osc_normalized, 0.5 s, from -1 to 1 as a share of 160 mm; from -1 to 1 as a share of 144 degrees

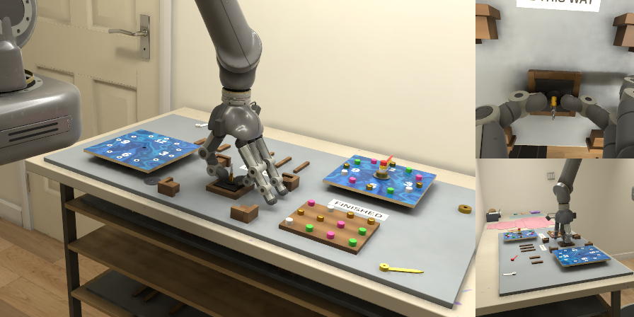R 533 -73 32, 0 0 -100, 10 -100 0, 18, tips 0 -23 158, 30 108 170, 0 18 160, -30 114 166. Base. Camera -285 -695 487, 75 56 -36, 61 -79 6

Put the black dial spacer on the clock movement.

[0.000, 0.000, 0.000, 0.000, 0.000, 0.000, 0.65, 0.000, -0.046, 0.008, 0.000, -0.013, 0.017, 0.000, 0.056, 0.012, 0.000, 0.007, -0.007, 0.000, 0.000, 0.000]
